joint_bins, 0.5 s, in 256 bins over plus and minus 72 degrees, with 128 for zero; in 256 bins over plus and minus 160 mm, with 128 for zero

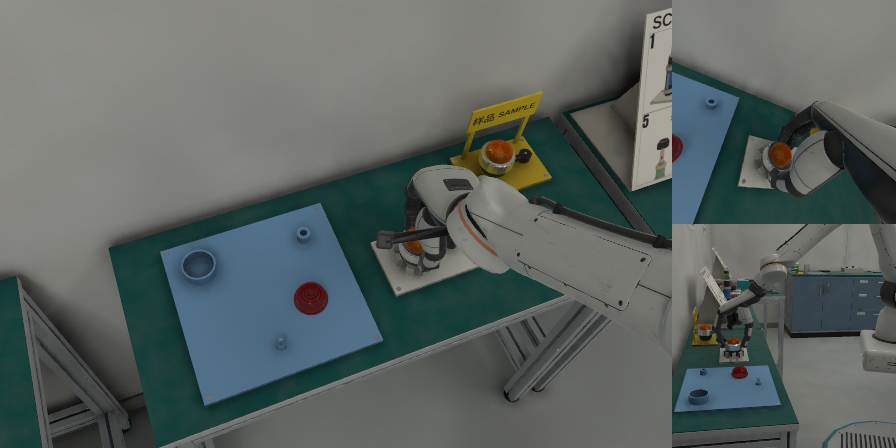R joints -23 19 112 -48 22 54, 641 218 51, 0 1 -100, 100 2 0, 50, tips 21 31 176, 34 104 178, 9 101 177, -14 60 80, -31 60 73. Torso joints 396. Camera 147 393 880, 53 -4 -84, -2 -100 4

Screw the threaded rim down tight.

113 143 105 107 198 182 66 129 128 128 128 128 128 127 128 128 128 128 128 128 128 128 128
